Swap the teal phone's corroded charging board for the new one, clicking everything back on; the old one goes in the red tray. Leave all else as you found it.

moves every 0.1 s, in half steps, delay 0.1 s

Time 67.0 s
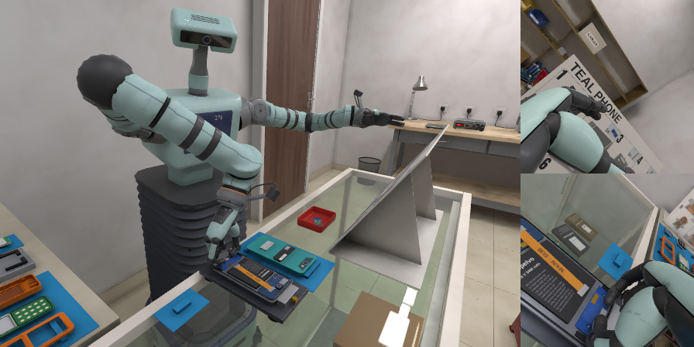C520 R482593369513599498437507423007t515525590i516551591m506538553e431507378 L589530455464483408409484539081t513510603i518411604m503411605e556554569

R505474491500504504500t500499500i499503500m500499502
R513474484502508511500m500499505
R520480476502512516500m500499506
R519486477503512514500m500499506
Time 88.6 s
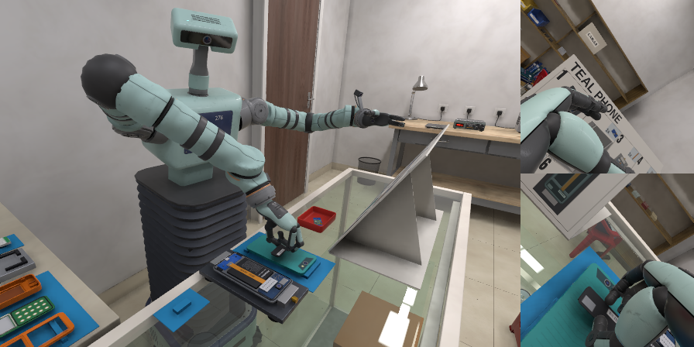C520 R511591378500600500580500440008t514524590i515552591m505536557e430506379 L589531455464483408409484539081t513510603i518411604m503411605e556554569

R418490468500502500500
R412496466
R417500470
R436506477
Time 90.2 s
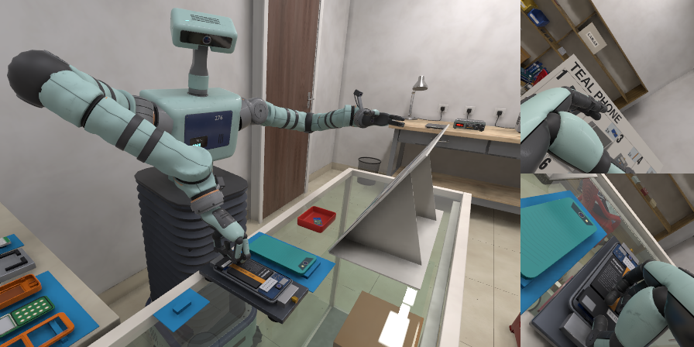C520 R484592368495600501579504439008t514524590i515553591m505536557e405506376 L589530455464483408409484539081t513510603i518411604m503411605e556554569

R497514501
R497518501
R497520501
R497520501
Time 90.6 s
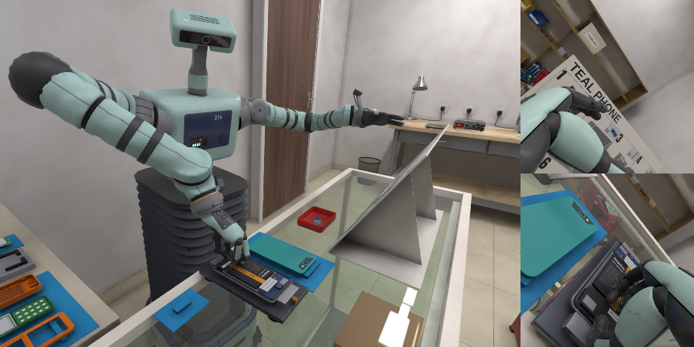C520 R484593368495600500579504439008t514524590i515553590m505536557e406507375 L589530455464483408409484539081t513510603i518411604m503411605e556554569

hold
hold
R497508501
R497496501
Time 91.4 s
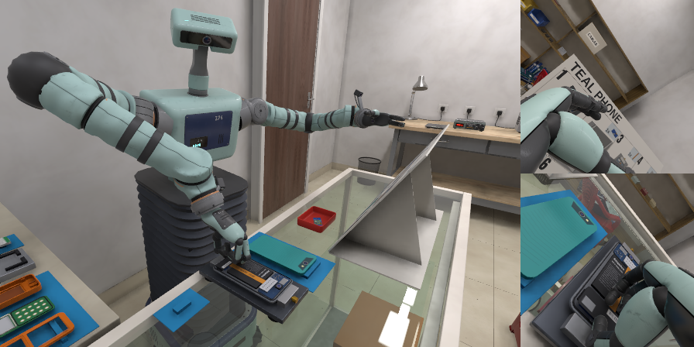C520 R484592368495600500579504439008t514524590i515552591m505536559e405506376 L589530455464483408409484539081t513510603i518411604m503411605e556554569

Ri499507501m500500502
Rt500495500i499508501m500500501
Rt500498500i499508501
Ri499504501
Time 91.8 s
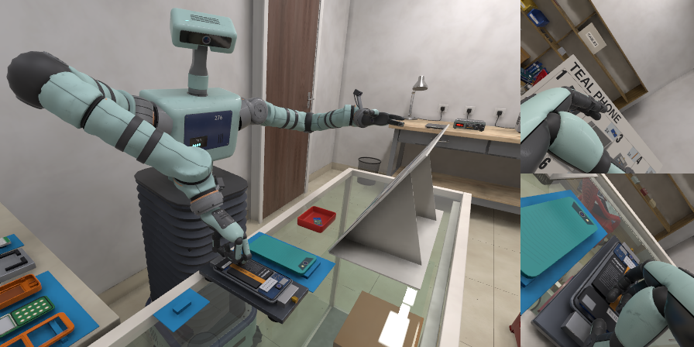C520 R484592368495600500579504439015t514520590i514559591m505536562e405506376 L589530455464483408409484539081t513510603i518411604m503411605e556554569

Rt500501500
Ri500501501
Ri500500501
hold
R497496501i500499500
R501482503499504497500
R505468504500510496500t499496500i499503500
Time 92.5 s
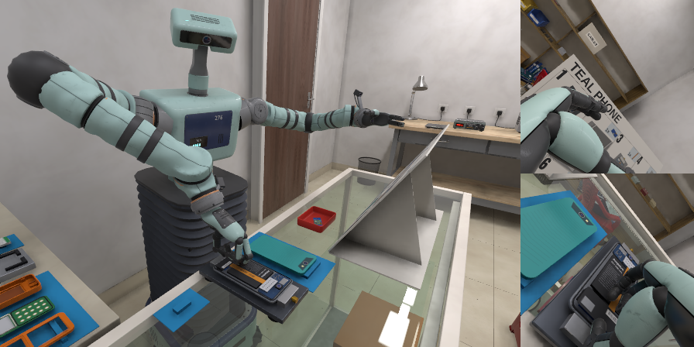C520 R484592368495600500579504439015t514520590i514560592m505536562e405506376 L589530455464483408409484539081t513510603i518411604m503411605e556554569

R510468508501518492500t499491500i499508499
R513480509501528487500t499487504i499513504
R517490511500532483500t499484509i499516510
R517496511500532483500t500484513i500517513
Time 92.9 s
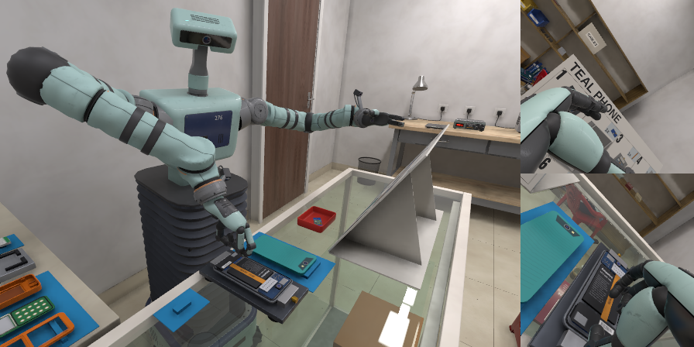C520 R487586369501600501570500429026t513513591i513567592m505536562e405505376 L589530455464483408409484539081t513510603i518411604m503411605e556554569

R517498511502534484500t500483509i500516507
R515498510502534484500t501488503
R515498510500534483500t500493499e535502498
R515498512500534483500
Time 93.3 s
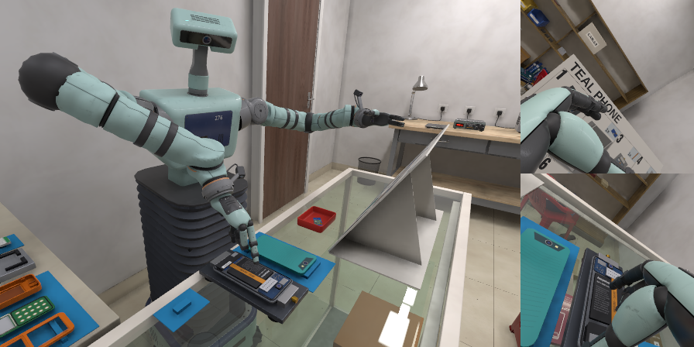C520 R491586371514599500549493413057t513492604i512589604m505536562e410507375 L589530455464483408409484539081t513510603i518411604m503411605e556554569

R516498513499534485500t499498500
R517498511501534485500
R515500510502534484500
R515500512500532483500
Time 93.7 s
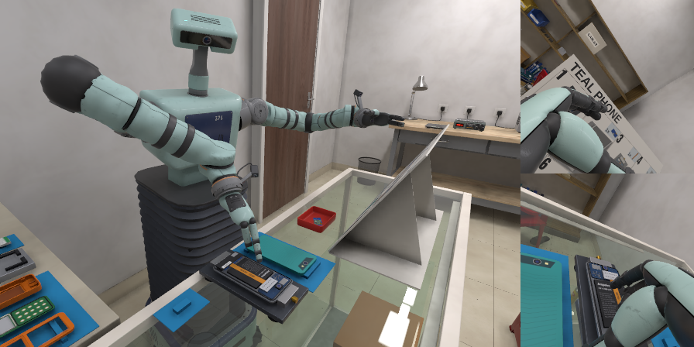C520 R496586374526597496524489404061t513489603i512589604m505536562e419508375 L589530455464483408409484539081t513510603i518411604m503411605e556554569

R516498513499532485500
R517498511499534485500
R517498511500534483500
R516498513502534484500e555494519
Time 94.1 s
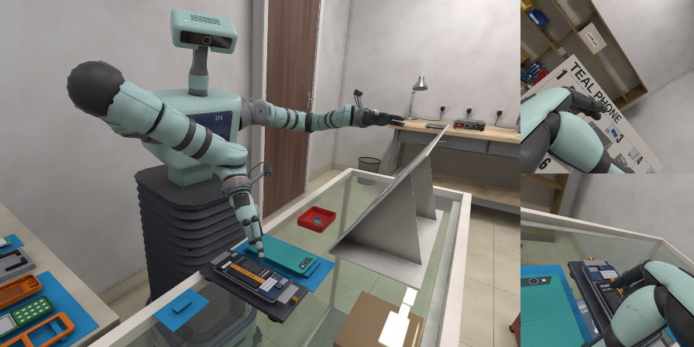C520 R500586376535593488497488401061t513489603i512589604m505536562e429510377 L589530455464483408409484539081t513510603i518411604m503411605e556554569

R516498513502534484500e559488525
R516498513499534485500e558490527
R515500512501534485500e553500525
R517496511502534484500e549494528
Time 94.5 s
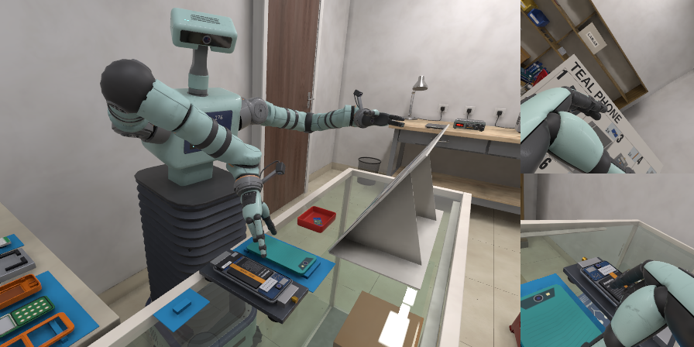C520 R504587378542588479471491405061t513489603i512589604m505536562e440508381 L589531455464483408409484539081t513510603i518411604m503411605e556554569

R515500510500534483500
R515500510499532485500
R515506510501526487500
R512510509502520490500
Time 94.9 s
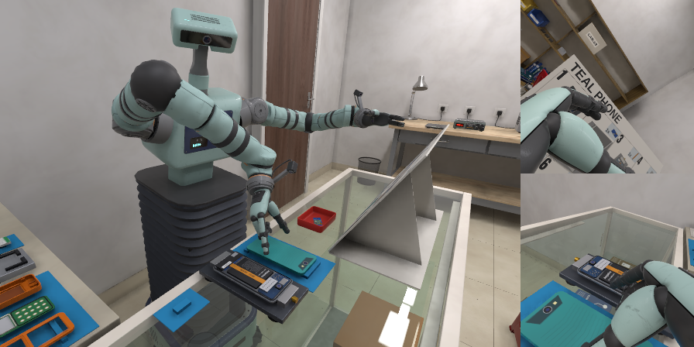C520 R509587380546583468447497416061t513489603i512589604m505536562e450509386 L589530455464483408409484539081t513510603i518411604m503411605e556554569

R506506507
hold
hold
hold
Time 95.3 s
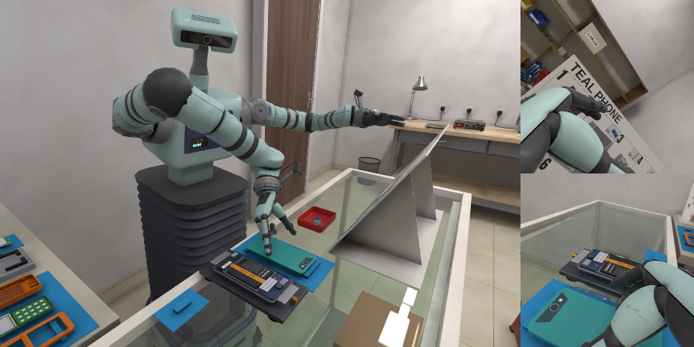C520 R511588381547581464439500421061t513489603i512589604m505536562e453511388 L589530455464483408409484539081t513510603i518411604m503411605e556554569

hold
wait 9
R495514502e509510504
R493530502e518512509
R496532500e520516510
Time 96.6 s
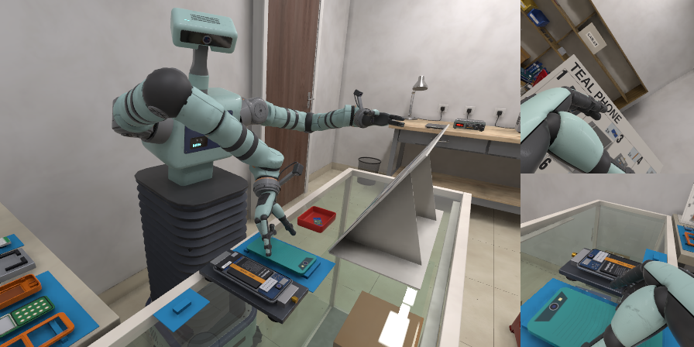C520 R511590382547581464439500421061t513489603i512589604m505536562e454512388 L589530455464483408409484539081t513510603i518411604m503411605e556554569

R501526498e512520502
R501512498
hold
hold
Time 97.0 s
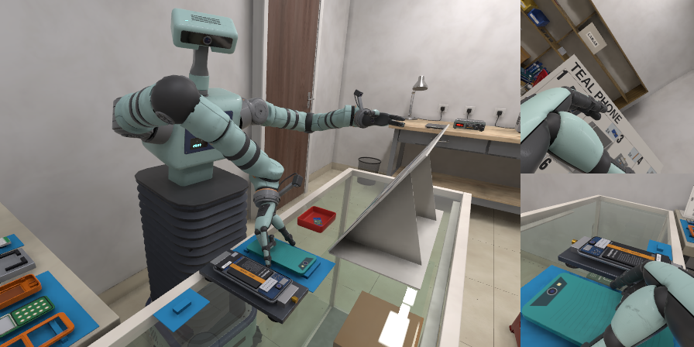C520 R511596381547581464439500421061t513489603i512589604m505536562e456515389 L589531455464483408409484539081t513510603i518411604m503411605e556554569

Rt500510501i500495501
Rt500516501i500489501
Rt500514501i500489501
Rt500502500
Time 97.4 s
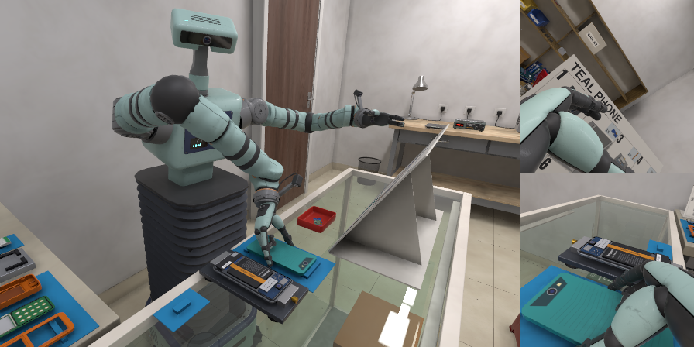C520 R511596381547581465439500420046t513500604i512581605m505536562e456515389 L589530455464483408409484539081t513510603i518411604m503411605e556554569

Rt499504501i500496501
Rt500510501i501491502m500500498
Rt500517500i501487501m500500497
Ri501486501
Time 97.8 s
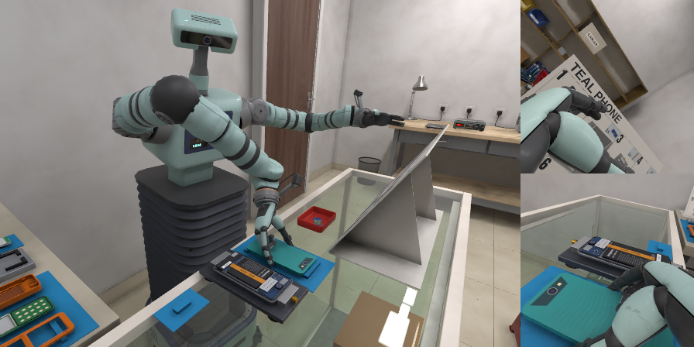C520 R511596381547581465439500421045t513500605i513579605m505536561e456515389 L589530455464483408409484539081t513510603i518411604m503411605e556554569

Rm500500497
Ri500486501m500500497
hold
Rm500500497
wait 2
R494478498m500500498
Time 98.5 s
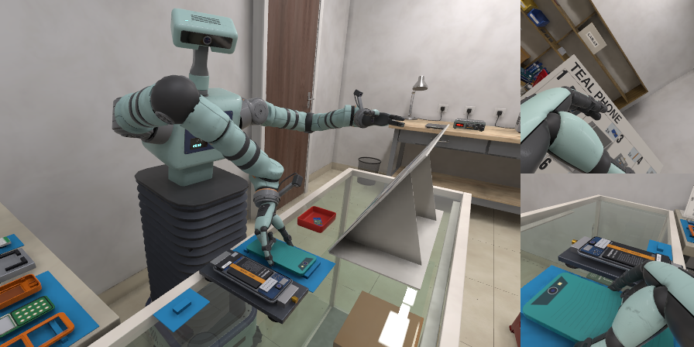C520 R511596381547581464439500421044t513501604i512579605m505536555e456515389 L589530455464483408409484539081t513510603i518411604m503411605e556554569

R490460492
R475454471
R458456447i501485501m500501499
R445472427
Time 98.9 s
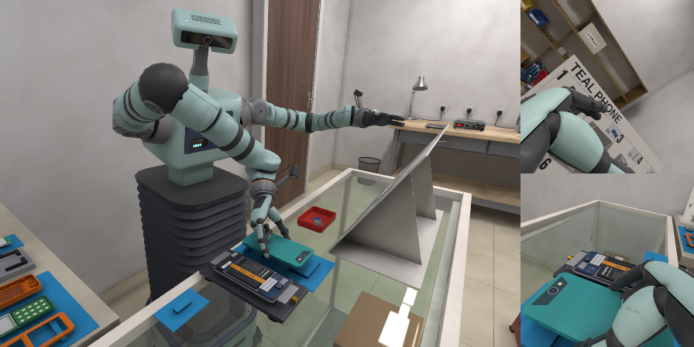C520 R507588377547581465439500420044t513501604i512580605m505536554e452509387 L589530455464483408409484539081t513510603i518411604m503411605e556554569

R439490421
R447504432
R462510453
R479506477498502499500
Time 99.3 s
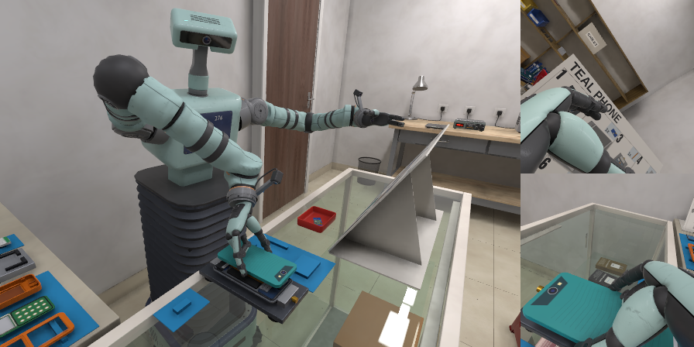C520 R496587361547581465439500420044t513501604i513580605m505537553e437507380 L589530454464483408409484539081t513510603i518411604m503411605e556554569

R492500493
hold
hold
R499506502501500503500
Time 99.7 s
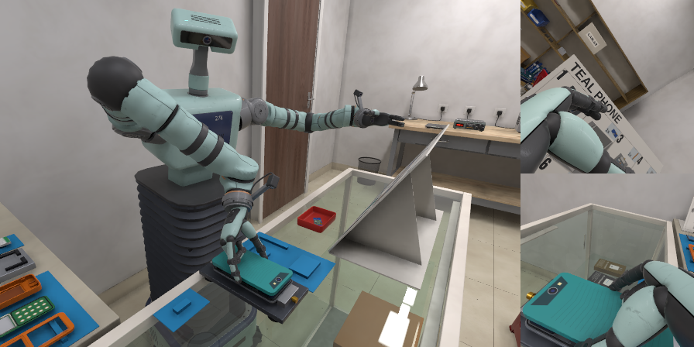C520 R495588359547581464439500421044t513501604i513580605m505537553e434507379 L589530455464483408409484539081t513510603i518411604m503411605e556554569

R501512503
R500512500
R497508501
R497504501
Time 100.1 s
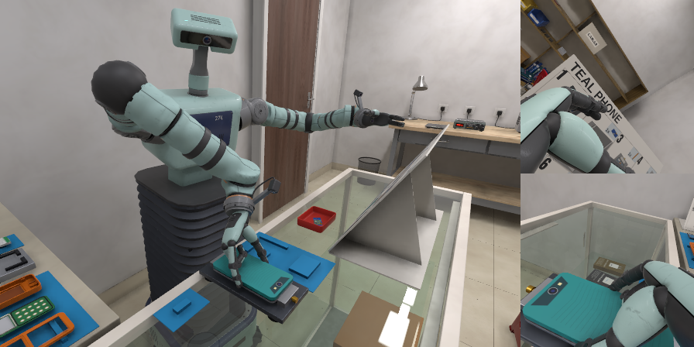C520 R495591360546581464439500421044t513501604i512579605m505537553e436509379 L589530455464483408409484539081t513510603i518411604m503411605e556554569

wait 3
Rt500511501i500489501
Rt500504500i500496500
Rt500499500i500501500
Rt500499500i500501500
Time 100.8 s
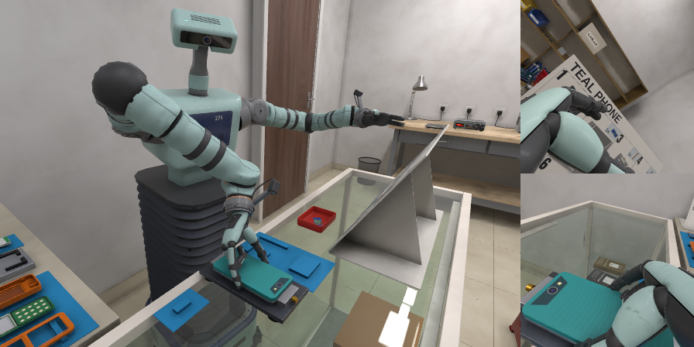C520 R495591360546581464439500421046t513500604i513581605m505537553e436509379 L589530455464483408409484539081t513510603i518411604m503411605e556554569

Rt500498500i500502500
Rt500498500i500502500
Rt500494500i500505500m500500501
Rt500491499i500506499m500499505
Rm500499506
Rm500499506
Rm500500505
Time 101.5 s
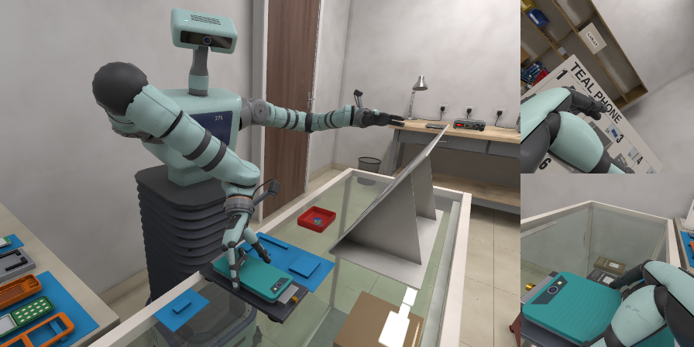C520 R495591360546581464439500421059t513491604i513588604m505536557e436509379 L589530455464483408409484539081t513510603i518411604m503411605e556554569

hold
hold
hold
R499482504
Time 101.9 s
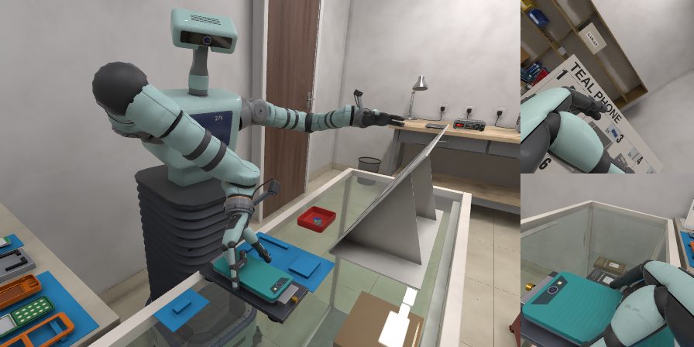C520 R495591360546581464439500421060t513489603i513589604m505536562e436509379 L589530455464483408409484539081t513510603i518411604m503411605e556554569

R505470510501500503500
R519472529506500507500
R532482545509500510500
R529492541507500509500
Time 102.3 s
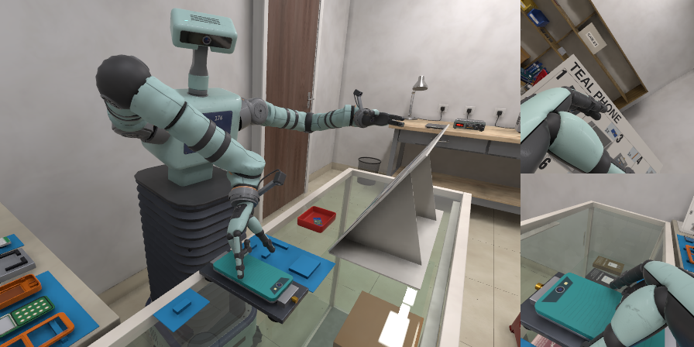C520 R498587364543584467439500421060t513489603i513589604m505536562e437507381 L589530455464483408409484539081t513510603i518411604m503411605e556554569

R521500529504500506500
R509506514
R500510504
R497512503
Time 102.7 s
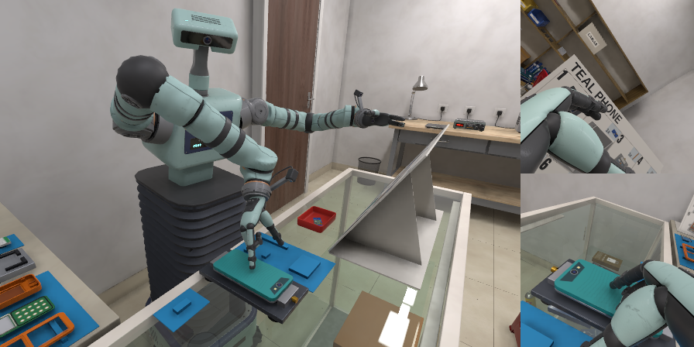C520 R503588370539586469439499421060t513489603i513589604m505536562e444507384 L589531455464483408409484539081t513510603i518411604m503411605e556554569

R499514504
R499516502
R500520500
R499520497
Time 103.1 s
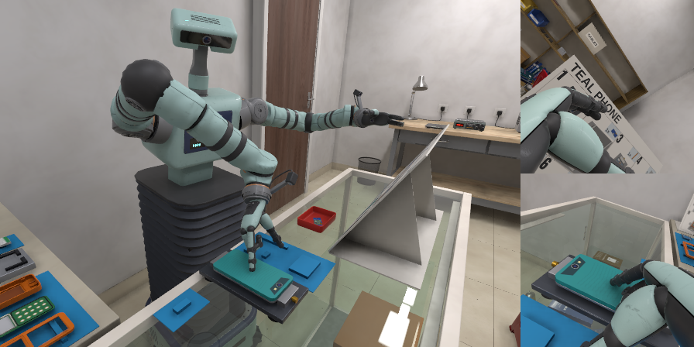C520 R503590371539586468439498421062t513489603i515593603m505536562e446508384 L589530455464483408409484539081t513510603i518411604m503411605e556554569

R498522495i497494502
Ri497492503
Ri495490503
Ri494489504
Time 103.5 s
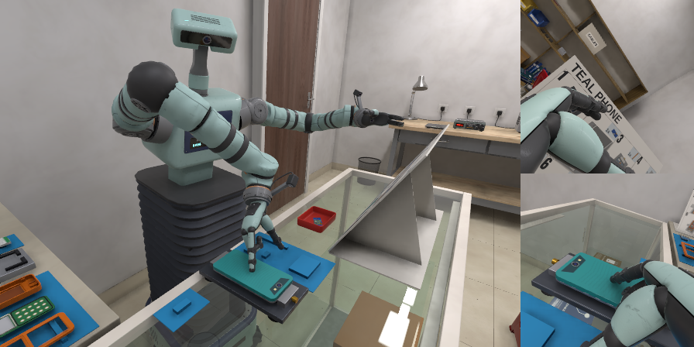C520 R503591371538586466439496421064t513489603i517595602m505536562e448509385 L589530455464483408409484539081t513510603i518411604m503411605e556555569

Ri493488504
R497512492i493487504
R497494492i494486504
R495474496i494486504
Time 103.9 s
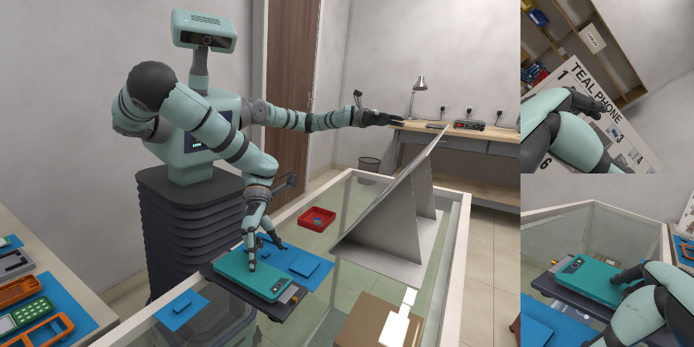C520 R503590371538586466439496421062t513489603i516592603m505536562e448509385 L589530455464483408409484539081t513510603i518411604m503411605e556555569

R486446503507500494500i495488503
R472422511501500492500i498495501
R452422518497500490500i501505499
R438432521495500492500i503508498
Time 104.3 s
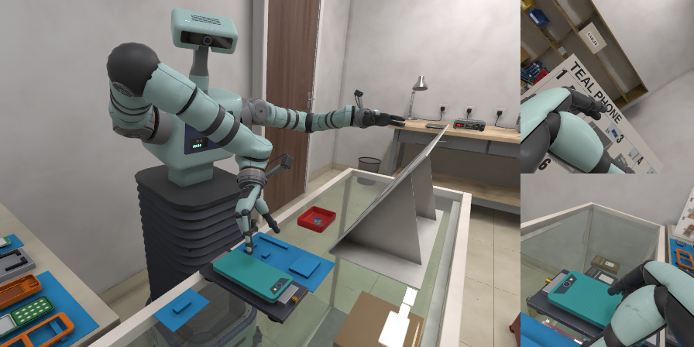C520 R499578371542585467439500421056t513489603i510580606m505536562e441501384 L589530454464483408409484539081t513510603i518411604m503411605e556554569

R434440520493500491500i503508498
R438444517493500491500
R449454515494500493500
R463468512495502496500i500503499
